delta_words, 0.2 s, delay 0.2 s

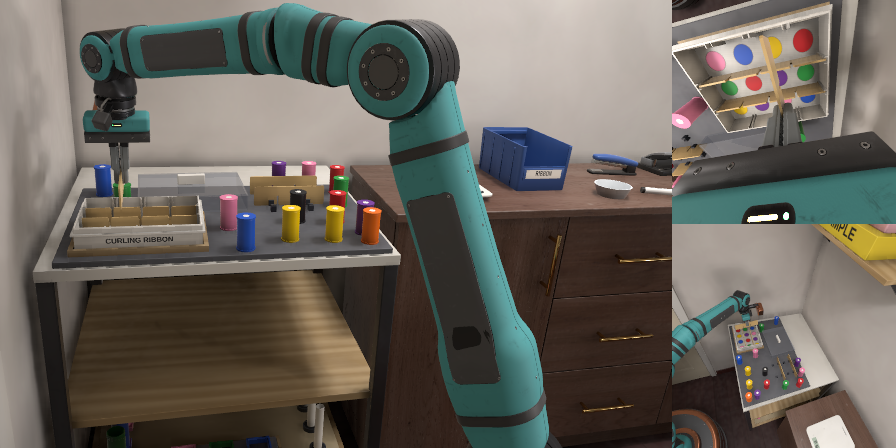R -382 353 1122, -2 100 9, -96 0 -27, 2. Camera 481, 2 35 93, 100 -6 0

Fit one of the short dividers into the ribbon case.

R left 20 down 17 near 13 cw 2 close 2
